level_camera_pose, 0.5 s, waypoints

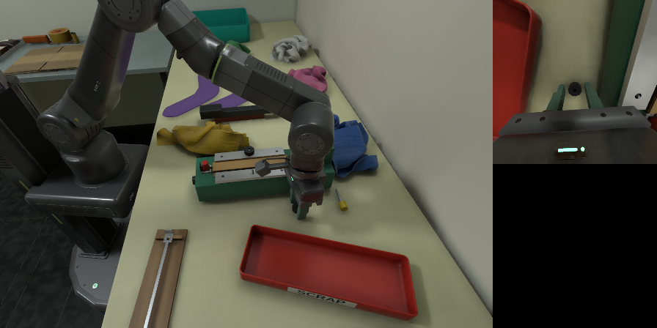R 101 514 366, -1 100 0, -19 0 98, 38. Base. Camera 529, -3 71 71, 100 4 0
R525629341499600500481500598038 B500500500

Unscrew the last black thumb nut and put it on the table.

R522606346499600500499500600038
